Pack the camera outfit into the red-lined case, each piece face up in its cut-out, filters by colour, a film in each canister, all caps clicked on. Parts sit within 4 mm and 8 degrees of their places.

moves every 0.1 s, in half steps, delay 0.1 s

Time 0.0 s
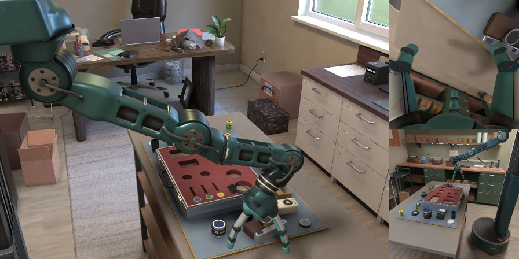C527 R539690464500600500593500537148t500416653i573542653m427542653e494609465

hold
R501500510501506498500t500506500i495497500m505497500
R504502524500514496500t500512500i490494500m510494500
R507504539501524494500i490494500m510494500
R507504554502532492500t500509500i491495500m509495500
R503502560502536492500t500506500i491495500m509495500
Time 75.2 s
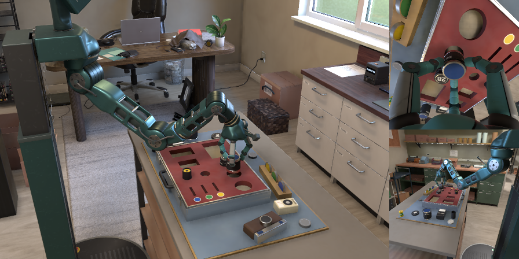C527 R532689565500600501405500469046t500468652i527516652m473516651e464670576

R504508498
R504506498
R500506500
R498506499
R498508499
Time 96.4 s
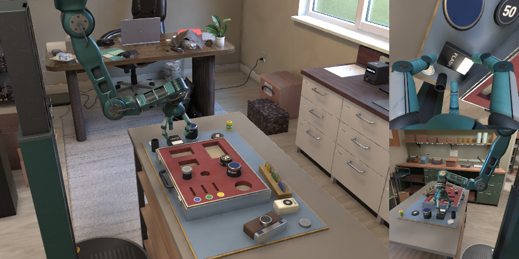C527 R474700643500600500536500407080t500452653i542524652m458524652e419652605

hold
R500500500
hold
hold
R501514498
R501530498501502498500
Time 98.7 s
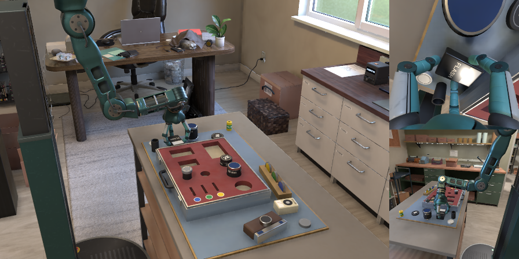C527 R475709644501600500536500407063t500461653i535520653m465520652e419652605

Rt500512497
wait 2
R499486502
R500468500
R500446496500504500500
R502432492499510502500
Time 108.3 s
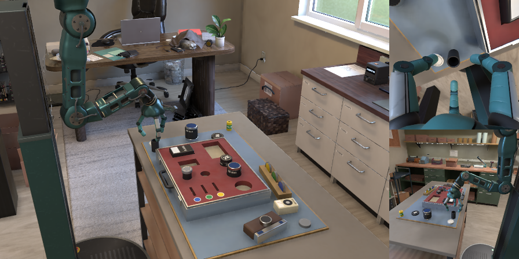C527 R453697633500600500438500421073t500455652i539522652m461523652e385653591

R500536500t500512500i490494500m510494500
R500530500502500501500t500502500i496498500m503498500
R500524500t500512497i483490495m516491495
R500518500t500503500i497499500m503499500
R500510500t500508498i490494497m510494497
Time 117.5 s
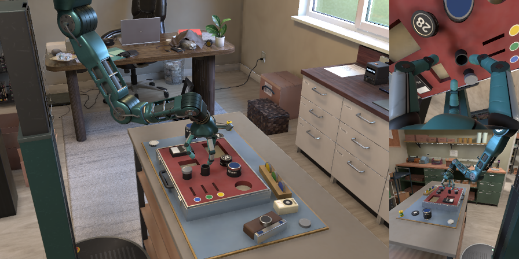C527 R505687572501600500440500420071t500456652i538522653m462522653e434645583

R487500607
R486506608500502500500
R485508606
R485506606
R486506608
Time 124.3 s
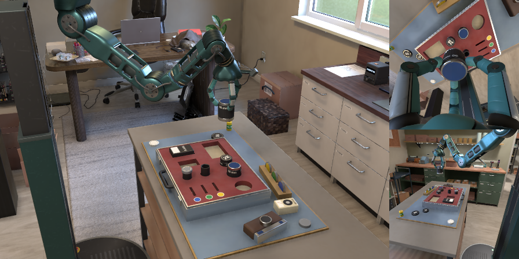C527 R526637576500600500430500429052t500466652i530517652m470517652e463622579

R531436418
R531436418500504500500
R530438420
R527444428498502499500
R523450439498502499500
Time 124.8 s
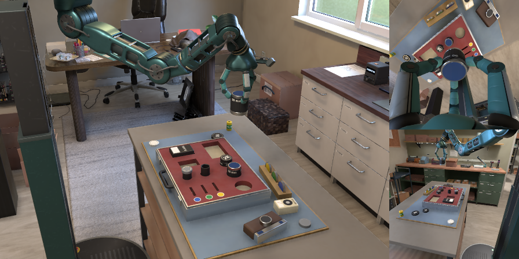C527 R535620552499600500427500431052t500465652i530517652m470517652e472597563

R515462455
R508476475
R503488490
hold
R499496502
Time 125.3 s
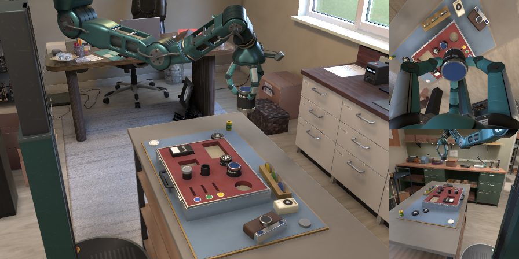C527 R538615545500600500427500432052t500466652i530517652m470517652e473588559

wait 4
Rt500512496i485491495m516490494
hold
hold
hold
R499502502e498506499
R499512502e500516500
R499522502e500526500
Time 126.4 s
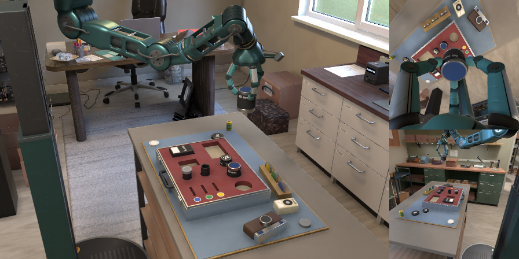C527 R538616545500600500427500432052t500465652i530517652m470517652e473590559

R499530502e500532500
R497538501e498540499
R497544501e498546499
R497550501e498550499
R499548502e500548500
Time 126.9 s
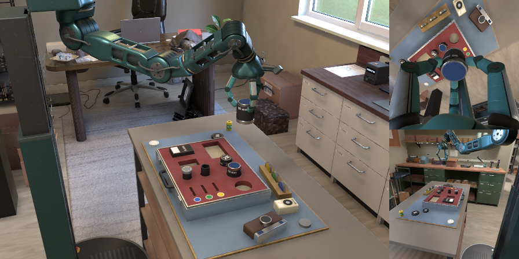C527 R538627545500600500427500432052t500465652i530517652m470517652e473598559

R499542502e500542500
R499534502e500536500
R497534501e500536500
R497534501e500538500
R498536499m515490494e501540498
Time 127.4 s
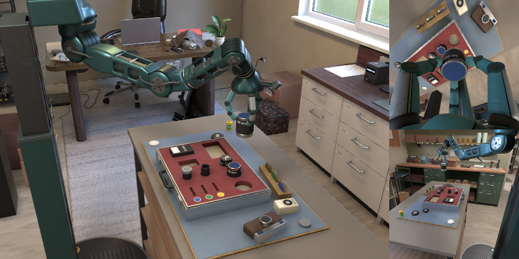C527 R538640545500600500427500432052t500465652i530517652m470517652e472613560

R500540500m515490494e501542498
R499542502m515490494e500544500
R499538502m515490494e500542500
R499538502m515490494e500542500
R499540502m515490494e500542500
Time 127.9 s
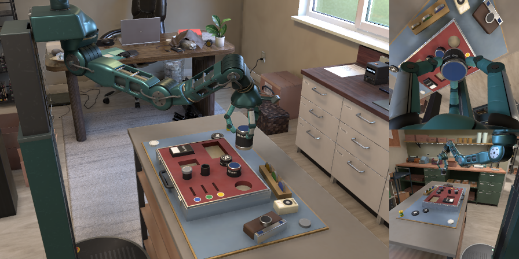C527 R538652545500600500427500432052t500465652i530517652m470517652e473624560

R497542501m515490494e500544500
R498540499m515490494e500542500
R500540500m515490494e500542500
R499538502m515490494e500542500
R499540502m515490494e500544500
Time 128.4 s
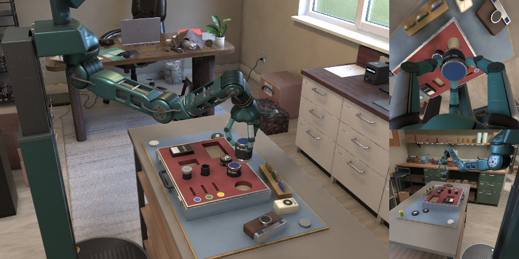C527 R538664545500600500427500432052t500465652i530517652m470517652e473636560

R499542502m515489494e500544500
R497542501m515489494e500544500
R497538501m515489494e500542500
R500536500m515489494e500540500
R500540500m515489494e500542500
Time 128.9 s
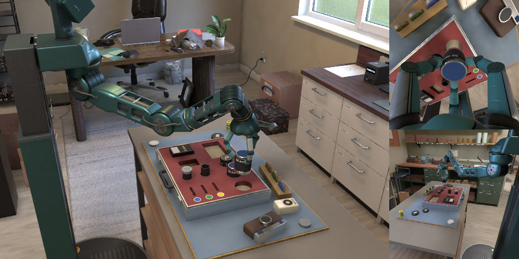C527 R538676545500600500427500432052t500465652i530517652m470517652e473648560

R499538502m515489494e500542500
R499532502m515489494e501538498
R499522502m515489494e501528498
R497514501m515489494e498520499
R498504499m515489494
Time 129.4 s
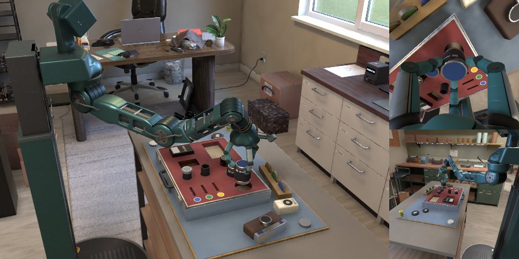C527 R538684545500600500427500432052t500465652i530517652m470517652e473657559

Rm515489494
Rm515489494
Rm515489494
R499498502m515489494
Rm515489494
R499500502m515489494
R499502502m515489494
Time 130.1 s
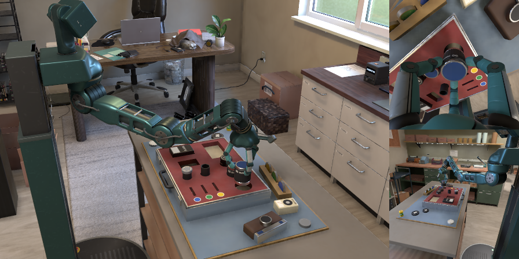C527 R538685545500600500427500432052t500465652i530517652m470517652e473658559

R499502502m515489494
Rm515489494
Rm515489494
Rm515489494
Rm515489494
Rm515489494
Rm515489494
Rm515489494
Rm515489494
Rm515489494
Rm515489494
R500498500m515489494
R503504499500502500500m515489494
R504506498m515489494
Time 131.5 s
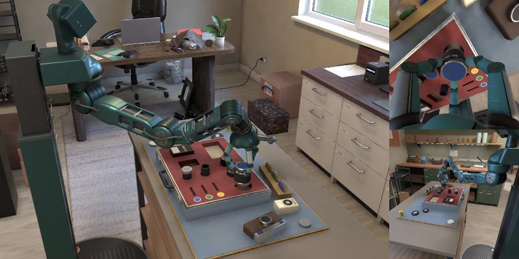C527 R538685545500600500427500432052t500465652i530517652m470517652e473658560

R503508499m515489494
R503506499501500498500m515489494
R502504501m515489494
R500504500m515489494
R499508502m515489494
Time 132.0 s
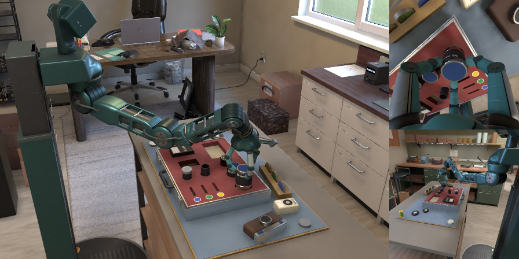C527 R539688545500600501426501432052t500465652i530517652m470517652e473659560

R497512501m515489494
R497514501m515489494
R500516500m515489494
R500516500m515489494
R499512502m515489494
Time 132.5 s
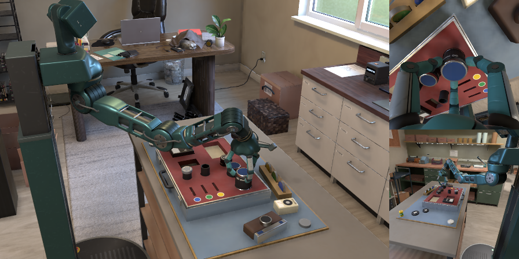C527 R539692545500600501426501432052t500465652i530517652m470517652e472661560

Rm515489494
Rm515489494
Rm515489494
Rm515489494
Rm515489494
Ri486492495m514489495
R497500501t500506499i493496498m507495498
Rt500499500i500500501m500500501
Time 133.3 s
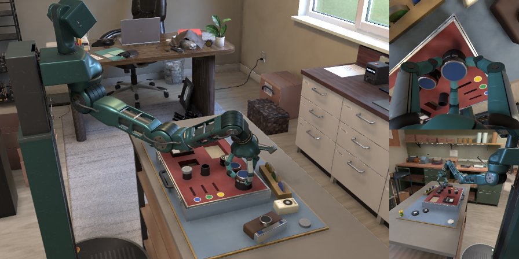C527 R539694545500600501426501432052t500465652i530517652m470517652e472663560

Ri501500500m499500500
Rt500499500i501501500m499501500
R500500500t500498499i502501499m498501499
Rt500497500i503502500m497502500
Rt500495500i504503500m496502500
Rt500497500
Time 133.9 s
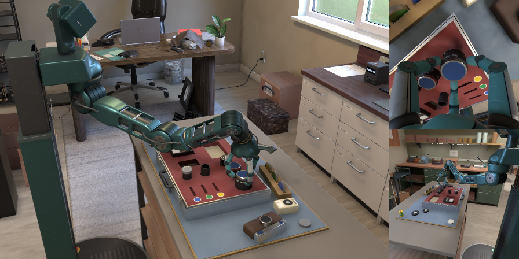C527 R539694545500600501426501432060t500461652i533519652m467519652e472663560

Rt500498500
hold
hold
R500488500
R501474503
R505458508500502500500
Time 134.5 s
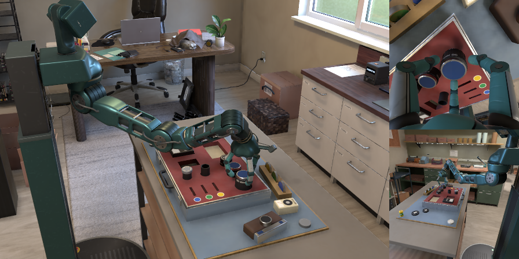C527 R539691545500600501426501432066t500459652i535520652m464521652e472661560

R511448516500508500500
R524454533500514500500
R537472548500520500500
R547498561500528500500
R552516569498532499500
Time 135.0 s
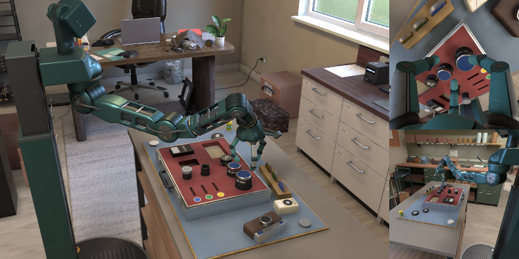C527 R545682553500600501419501442066t500459652i536521652m464521652e475655564

R554526573498532499500
R554528573499532497500
R554528573499532497500
R552530569499530497500
R547528561499526497500
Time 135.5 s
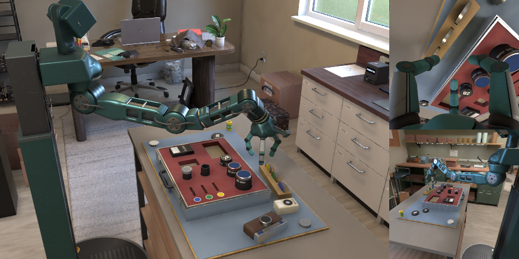C527 R559690572501600500405501469066t500459652i536521652m464521652e481654578

R540528550501522498500
R527524533501516498500
R515516518499510497500
R508508507
hold
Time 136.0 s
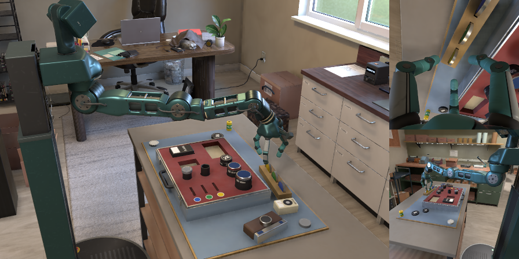C527 R567696582502600500401502484066t500459652i536521652m464521652e483645587

hold
hold
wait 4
R500500500
hold
hold
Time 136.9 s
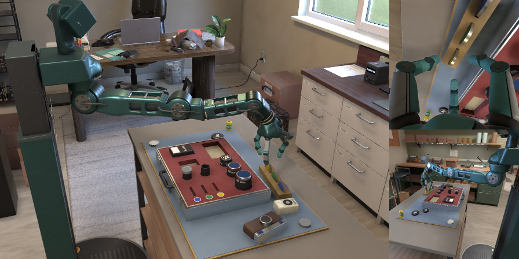C527 R567696582502600500401502484066t500459652i536521652m464521652e483644587

R498516499500496500500t500502500i498499500m502499500
R497532498500494500500t500508500i493496500m507496500
R498536499500496500500t500511500i490494500m510494500
R500530500500498500500t500511500i490494500m510494500
R499524502t500502500i499499500m501499500
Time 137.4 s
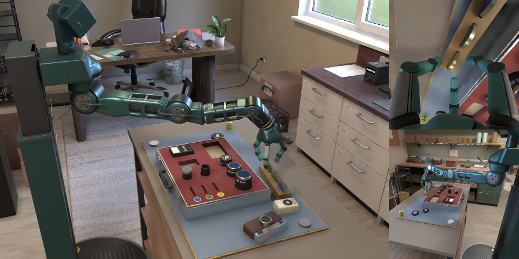C527 R567702582502600500402502481050t500467652i529517652m471517653e483648587

R499520502t500508498i489494496m511494496
Rt500501500i498499500m502499500
Rt500503501i497498501m503498501
R500500500t500502500i498499500m502499500
Rt500515494i482490491m518490491
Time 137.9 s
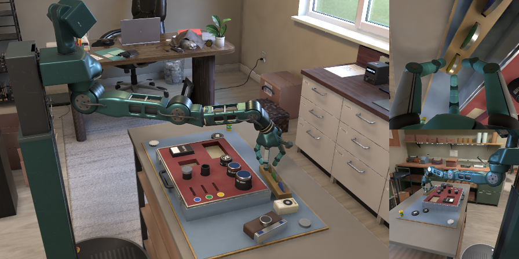C527 R567705582502600500402502481037t500472652i523513652m477513652e483649587

Rt500502499i498499499m502499499
Rt500507498i491495496m510494496
Rt500493504i509505505m491505505
hold
Rt500497503i505503504m496503504
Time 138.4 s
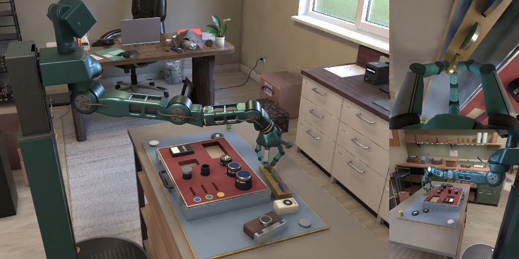C527 R567705582502600500402502481022t500479651i516509650m484509650e483649587

Rt500506501i496498502m505497502
Rt500512500i490494500m510494500
Rt500508499i494497499m505497499
Rt500506497i493496496m507496496
Rt500511494i487492492m513492492
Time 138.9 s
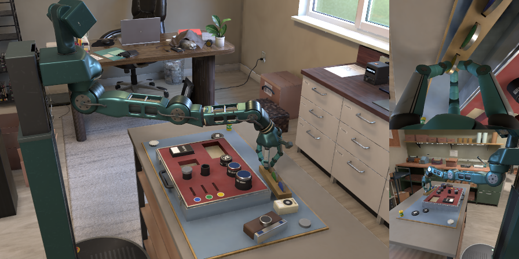C527 R567705582502600500402502481013t500485653i513507652m487507652e483649587

Rt500516492i481489488m520489488
Ri483490490
Rt500516492
Rt500516492
hold
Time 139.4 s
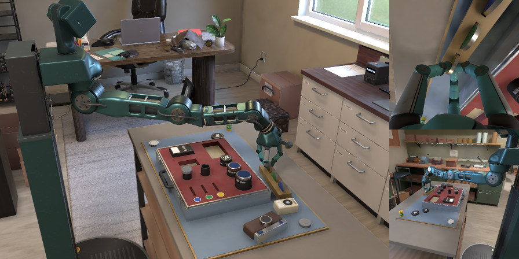C527 R567705582502600500402502481004t500486652i507504649m493504650e483649587

hold
R500496500
R500484500e500480500
R500468500e500462500
R500454500e500452500
R497446501e500452500
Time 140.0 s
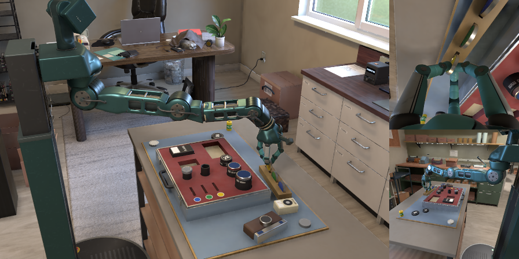C527 R567701582502600500402502481004t500486652i507504649m493504650e483644587

R500442500e500452500
R500448500e500454500
R500454500e500454500
R499454502e500454500
R499456502e500454500
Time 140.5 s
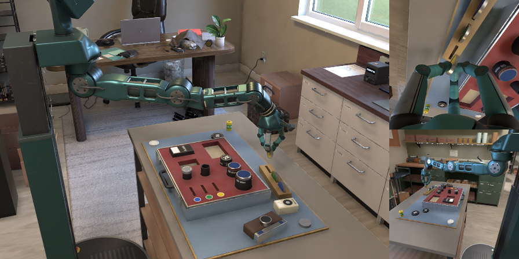C527 R567686582502600500402502481004t500486652i507504649m493504650e483632587

R500466500e500456500
R500482500e500472500
hold
hold
R500498500
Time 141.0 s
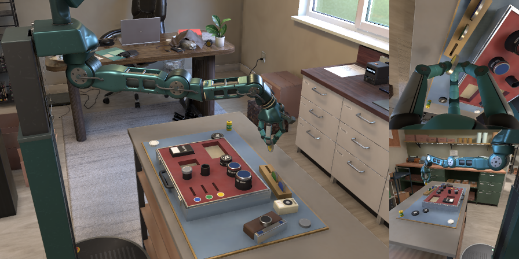C527 R567681582502600500402502481004t500486652i507504649m493504650e483623587

hold
hold
R490492494500498500500
R480486486
R463486473500498500500
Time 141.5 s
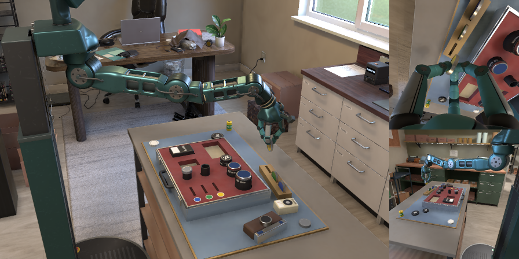C527 R565679580502600500402502480004t500486652i507504649m493504650e482631586

R449484465501498498500
R432488454501496498500
R418494446501494498500i487491491m514491491
R409502438i487491491m514491491
R408504435500494500500i487491491m514491491
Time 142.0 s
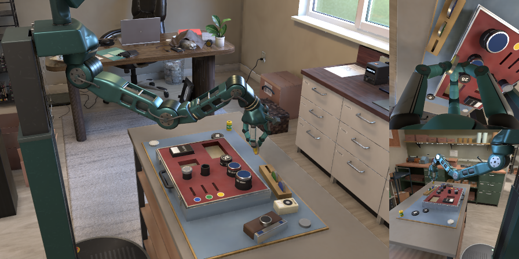C527 R549677569505600500403505477004t500486652i507504649m493504650e474650580

R408506435502494501500i487491491m513491490
R410508436503494499500i487491491m513491490
R412514437501494498500i487491491m513491490
R413522438500494500500i487491491m513491490
R424534445500496500500i487491491m513490490
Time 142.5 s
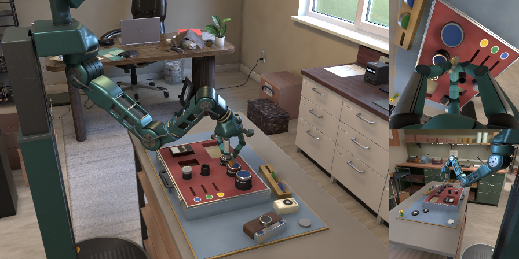C527 R522680551507600501404507471004t500486652i507504649m493504650e458668567

R440544457500496500500i487491491m513490490
R460544473i488491491m513490490
R480534486i488491491m513490490
R491520495i488491491m513490490
R498508499i488491491m513490490
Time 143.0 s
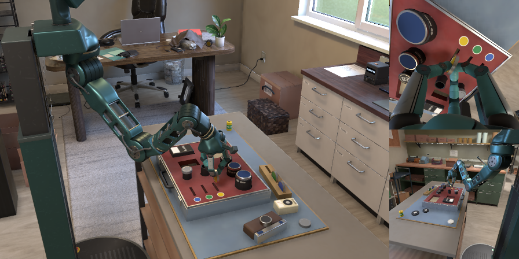C527 R512690544507600501405507470004t500486652i507504649m493504650e449675565

Ri488491491m513490490
Ri488491491m513490490
Ri488490491m513490490
Ri488490491m513490490
Ri488490491m513490490
Ri488490491m513490490
Ri488490491m513490490
Ri488490491m513490490
Ri488490491m513490490
R500502500i488490491m513490490
R500506500502498501500i488490491m513490490
R500508500501496503500i488490491m513490490
